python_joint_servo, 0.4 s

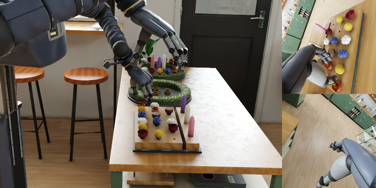R joints 91 66 -71 122 -109 86 -126, 501 -268 410, 0 0 -100, 100 0 0, 96, tips 15 -12 123, 21 106 124, 4 106 125, -13 107 122, -28 104 102. L joints 30 77 -71 132 16 -44 41, 379 261 109, 12 17 -98, -82 57 0, 42, tips 15 -18 124, 24 -76 125, 6 -75 125, -10 -40 66, -21 -39 59. Torso joints 799. Base. Camera 603 -1109 640, -15 93 -34, 98 18 3
right.servo_j([1.595, 1.159, -1.232, 2.123, -1.898, 1.495, -2.207])
right.gripper.move(0.096)
right.move_thumb(0.015, -0.012, 0.123)
right.move_index(0.021, 0.106, 0.124)
right.move_middle(0.004, 0.106, 0.125)
right.move_ring(-0.013, 0.107, 0.122)
right.move_little(-0.028, 0.104, 0.102)
left.servo_j([0.516, 1.339, -1.246, 2.307, 0.286, -0.773, 0.724])
left.gripper.move(0.042)
left.move_thumb(0.015, -0.018, 0.124)
left.move_index(0.024, -0.076, 0.125)
left.move_middle(0.006, -0.075, 0.125)
left.move_ring(-0.010, -0.040, 0.066)
left.move_little(-0.021, -0.039, 0.059)
torso.move(0.799)
base.move(0.000, 0.000, 0.000)

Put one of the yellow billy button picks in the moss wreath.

left.servo_j([0.451, 1.279, -1.260, 2.217, 0.182, -0.727, 0.763])
left.gripper.move(0.037)
left.move_thumb(0.015, -0.022, 0.124)
left.move_index(0.024, -0.072, 0.125)
left.move_middle(0.006, -0.071, 0.125)
